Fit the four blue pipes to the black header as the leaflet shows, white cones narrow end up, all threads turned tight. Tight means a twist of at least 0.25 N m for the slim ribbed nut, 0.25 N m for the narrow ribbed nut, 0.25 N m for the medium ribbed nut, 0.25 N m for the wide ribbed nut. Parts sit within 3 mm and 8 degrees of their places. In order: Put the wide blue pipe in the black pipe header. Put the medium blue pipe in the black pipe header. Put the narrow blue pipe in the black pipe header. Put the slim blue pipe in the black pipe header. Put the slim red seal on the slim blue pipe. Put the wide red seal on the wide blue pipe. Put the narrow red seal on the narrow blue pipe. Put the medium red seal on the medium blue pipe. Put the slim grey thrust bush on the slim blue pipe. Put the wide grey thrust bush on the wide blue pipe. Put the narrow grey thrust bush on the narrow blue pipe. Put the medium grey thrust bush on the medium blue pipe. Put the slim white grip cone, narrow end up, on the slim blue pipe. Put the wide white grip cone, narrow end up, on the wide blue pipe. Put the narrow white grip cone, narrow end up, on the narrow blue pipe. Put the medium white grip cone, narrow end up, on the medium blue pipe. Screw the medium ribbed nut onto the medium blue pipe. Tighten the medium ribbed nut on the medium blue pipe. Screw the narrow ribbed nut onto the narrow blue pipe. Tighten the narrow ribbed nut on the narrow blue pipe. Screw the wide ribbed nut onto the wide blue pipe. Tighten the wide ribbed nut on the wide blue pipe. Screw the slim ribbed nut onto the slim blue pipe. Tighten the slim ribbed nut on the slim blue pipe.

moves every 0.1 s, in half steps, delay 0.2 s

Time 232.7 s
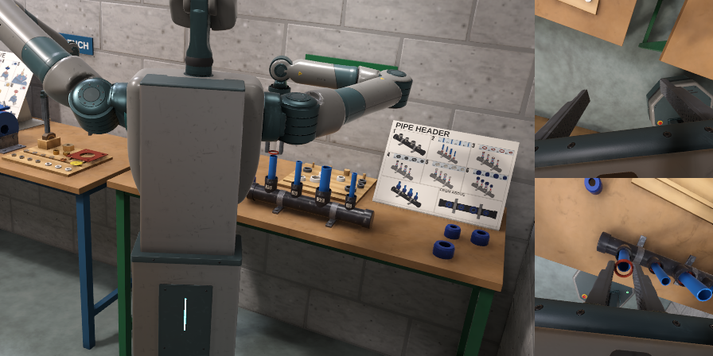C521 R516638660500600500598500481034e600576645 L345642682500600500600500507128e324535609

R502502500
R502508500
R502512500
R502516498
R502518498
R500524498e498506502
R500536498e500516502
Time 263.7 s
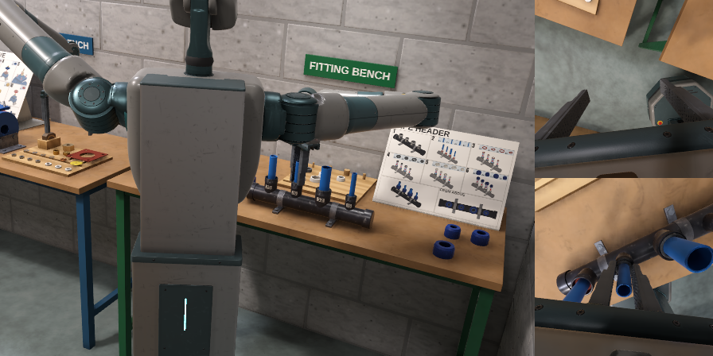C521 R537659651500600500554500416031e617585624 L345642682500600500600500507128e324535609

hold
R500496498
R502486498
R506472500500498500500
R523460510500494500500
R546454525500492500506
R576462546500490500500
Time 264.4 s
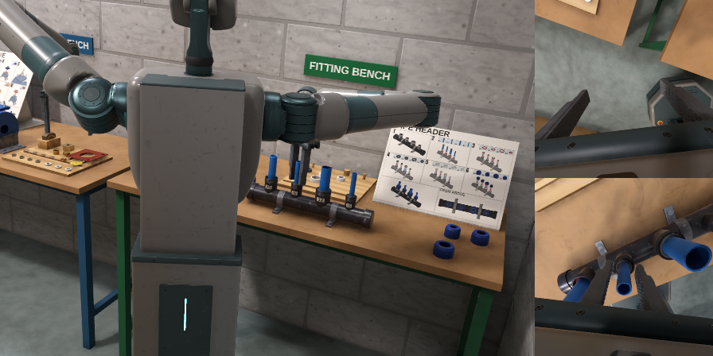C521 R537657651500600500554500416041e617584624 L345642682500600500600500507128e324535609

R597474567500488500500
R607490586500486500500
R606502598502484500500e510500475
R597514609502482498500
R587522616502480498500
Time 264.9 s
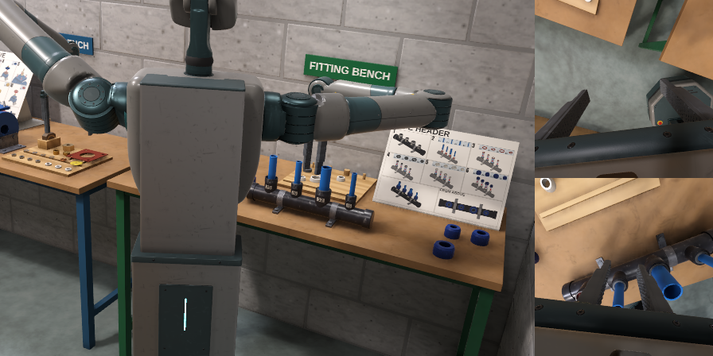C521 R551651661499600499560500420047e622583615 L345642682500600500600500507128e323535609

R572530625502480498500
R558534630502480498500
R540538637502480498500e458510581
R525540639502478498500e445510594
R507542642502478498500e434508603
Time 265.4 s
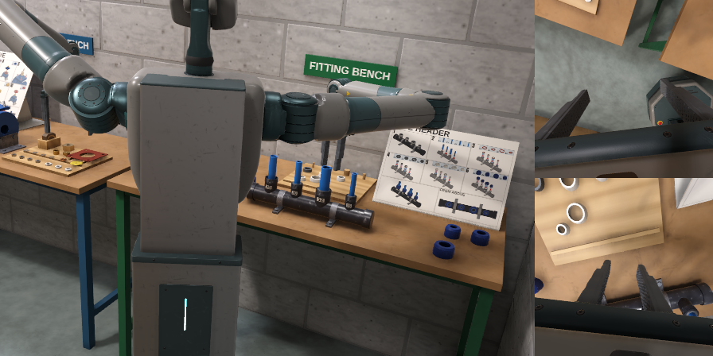C521 R567655685499600499570500428047e620584618 L345642682500600500600500507128e324535609

R491544641504478498500
R475544640504480498500
R460544635504480498500
R448542630502482498500
R437540623502482500500
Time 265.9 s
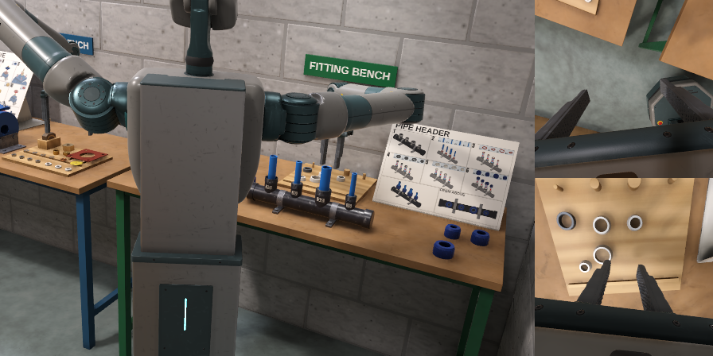C521 R569664713499600499580500439047e607586638 L345642682500600500600500507128e324535609

R436534607502484500500
R439528589504484500500
R451520562504486498500
R463512541504488498500
R478506522
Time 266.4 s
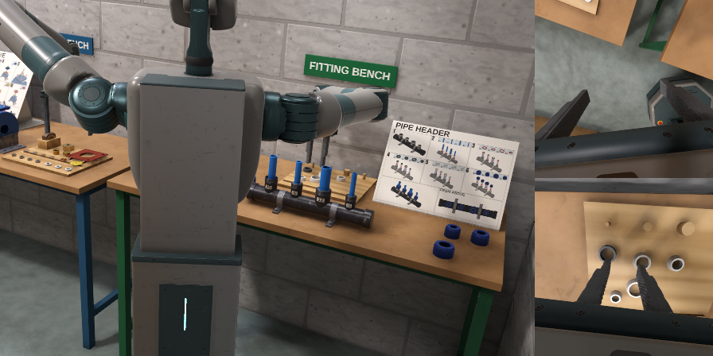C521 R558671737499600499586500449047e586591657 L345642682500600500600500507128e323535609

R491502509502496500500
R496500502
hold
hold
R500498498
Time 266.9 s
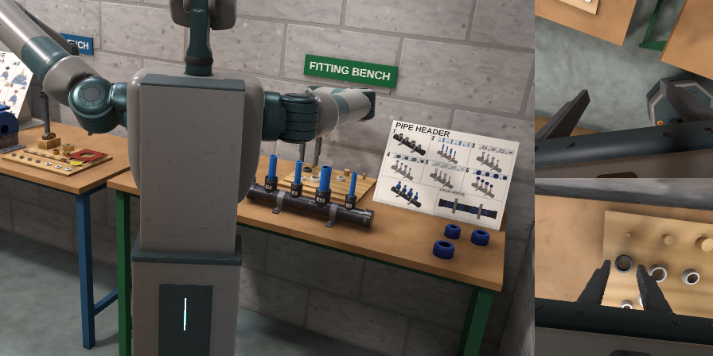C521 R553673742500600500589500454047e579593661 L345642682500600500600500507128e323535608

R500502498
R500510498
R500518498
R502524498
R502522498
R502518498
